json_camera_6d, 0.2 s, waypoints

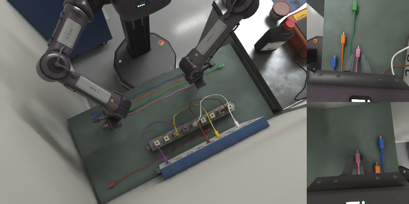R -232 114 1123, -38 38 85, -44 -88 19, 26. L 235 -113 1153, 28 7 96, 44 88 -19, 18. Base. Camera 1143, 0 -22 -98
{"right": {"position": [-0.232, 0.114, 1.123], "rotation": [-0.815, 0.300, -0.496, -0.440, -0.877, 0.192], "gripper": 0.026}, "left": {"position": [0.235, -0.113, 1.153], "rotation": [0.852, -0.477, -0.214, 0.442, 0.876, -0.194], "gripper": 0.018}, "base": [0.000, 0.000, 0.000]}

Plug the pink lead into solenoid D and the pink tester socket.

{"right": {"position": [-0.236, 0.117, 1.132], "rotation": [-0.815, 0.300, -0.496, -0.440, -0.877, 0.194], "gripper": 0.026}, "left": {"position": [0.240, -0.112, 1.169], "rotation": [0.853, -0.477, -0.213, 0.441, 0.876, -0.194], "gripper": 0.018}, "base": [0.000, 0.000, 0.000]}
